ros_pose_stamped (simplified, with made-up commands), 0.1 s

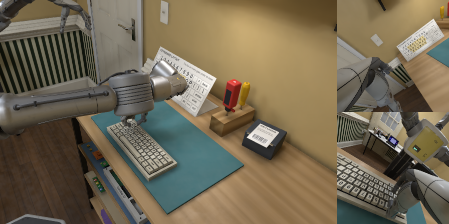R 575 -155 56, -12 1 -99, -98 14 12, 12, tips 16 31 122, 18 70 124, 7 47 79, -11 44 70. L 567 323 294, 0 0 -100, -100 0 0, 104, tips 9 10 133, 25 -112 135, 7 -113 135, -11 -113 131. Base. Camera 195 -836 675, 51 63 -58, 80 -60 5
right_pose: {position: {x: 0.5755, y: -0.1548, z: 0.0560}, orientation: {x: 0.653, y: -0.755, z: -0.044, w: 0.040}}
right_gripper: {position: 0.0116}
right_thumb: {thumb_x: 0.0164, thumb_y: 0.0307, thumb_z: 0.1224}
right_index: {index_x: 0.0178, index_y: 0.0701, index_z: 0.1237}
right_middle: {middle_x: 0.0071, middle_y: 0.0469, middle_z: 0.0792}
right_ring: {ring_x: -0.0107, ring_y: 0.0435, ring_z: 0.0704}
left_pose: {position: {x: 0.5667, y: 0.3226, z: 0.2938}, orientation: {x: 0.708, y: -0.707, z: 0.000, w: 0.001}}
left_gripper: {position: 0.1037}
left_thumb: {thumb_x: 0.0088, thumb_y: 0.0099, thumb_z: 0.1331}
left_index: {index_x: 0.0249, index_y: -0.1125, index_z: 0.1348}
left_middle: {middle_x: 0.0065, middle_y: -0.1126, middle_z: 0.1353}
left_ring: {ring_x: -0.0114, ring_y: -0.1132, ring_z: 0.1313}
base: {forward: 0.0000, left: 0.0000, turn_left: 0.000}

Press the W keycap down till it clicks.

right_pose: {position: {x: 0.5791, y: -0.1447, z: 0.0593}, orientation: {x: 0.611, y: -0.786, z: -0.071, w: 0.056}}
right_gripper: {position: 0.0121}
right_thumb: {thumb_x: 0.0161, thumb_y: 0.0302, thumb_z: 0.1223}
right_index: {index_x: 0.0176, index_y: 0.0703, index_z: 0.1236}
right_middle: {middle_x: 0.0071, middle_y: 0.0469, middle_z: 0.0802}
right_ring: {ring_x: -0.0107, ring_y: 0.0435, ring_z: 0.0714}
left_pose: {position: {x: 0.5669, y: 0.3227, z: 0.2937}, orientation: {x: 0.708, y: -0.707, z: 0.000, w: 0.002}}
base: {forward: 0.0001, left: 0.0000, turn_left: 0.000}
